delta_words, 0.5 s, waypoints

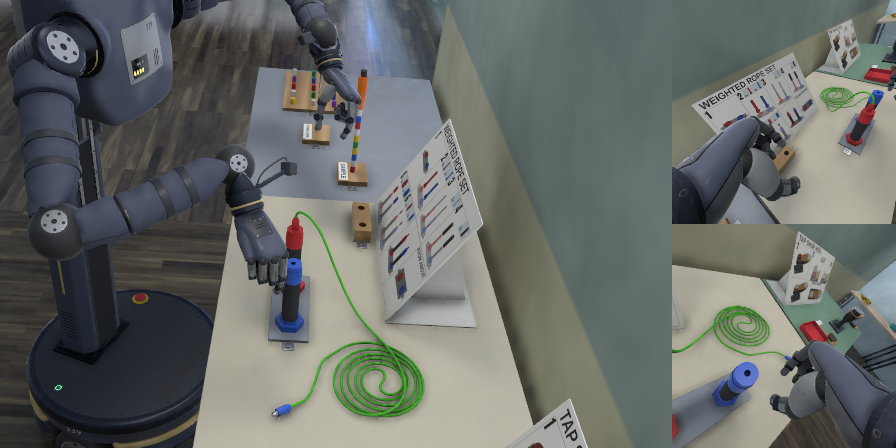R -43 867 1022, 4 100 2, 54 -1 -84, 18, tips 15 23 125, 15 70 126, 6 43 75, -10 40 66, -21 39 60. L 59 780 1460, -23 88 -41, -87 1 50, 32, tips 14 -14 124, 15 -79 126, 6 -43 74, -10 -40 66, -22 -39 60. Base. Camera 1024, 5 58 81, 100 -9 0

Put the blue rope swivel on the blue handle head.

R right 51 down 115 near 159 tipnear 17 ccw 2 tipleft 27 open 1t500500500i500500500m500500500r500500500l500500500 L right 0 close 1t500500500i500500500m500500500r500500500l500500500 B500500500
